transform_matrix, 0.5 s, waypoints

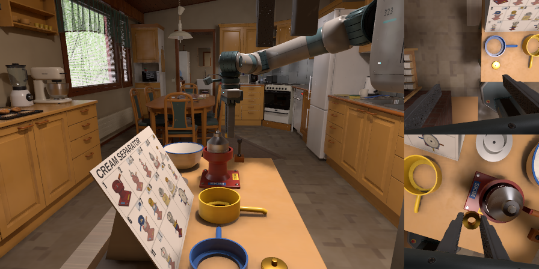R 517 -284 218, 0 1 -100, 3 -100 -1, 34. L 554 320 494, 0 0 -100, 0 -100 0, 128. Base. Camera 674 667 449, -6 -97 -24, -100 6 -1
right matrix: 1.000 0.028 -0.002 0.517 0.029 -1.000 0.008 -0.284 -0.002 -0.008 -1.000 0.218; gripper: 0.034
left matrix: 1.000 0.000 -0.002 0.554 0.000 -1.000 0.000 0.320 -0.002 0.000 -1.000 0.494; gripper: 0.128
base: 0.000 0.000 0.000

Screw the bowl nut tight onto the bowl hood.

right matrix: 1.000 0.015 0.005 0.551 0.015 -1.000 0.002 -0.362 0.005 -0.002 -1.000 0.233; gripper: 0.001
left matrix: 1.000 -0.001 0.004 0.554 -0.001 -1.000 0.001 0.320 0.004 -0.001 -1.000 0.494
base: -0.001 0.000 -0.001
